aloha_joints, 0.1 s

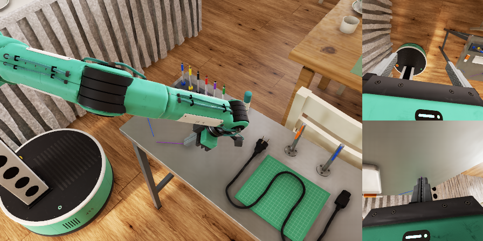R joints -57 105 11 62 141 -91 21, 357 -694 27, -36 54 -76, -83 -56 -1, 1. L joints 101 -5 -66 65 91 -115 72, 583 -116 391, 0 0 -100, 0 -100 0, 110. Torso joints 596. Camera -11 -1045 821, 42 43 -80, 66 -75 -5
[1.769, -0.080, -1.154, 1.138, 1.589, -2.014, 1.265, 1.00, -0.999, 1.828, 0.186, 1.090, 2.466, -1.594, 0.360, 0.01, 0.596]

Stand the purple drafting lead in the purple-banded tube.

[1.770, -0.079, -1.154, 1.138, 1.590, -2.015, 1.265, 1.00, -0.714, 1.675, 0.223, 1.213, 2.179, -1.644, 0.483, 0.00, 0.596]
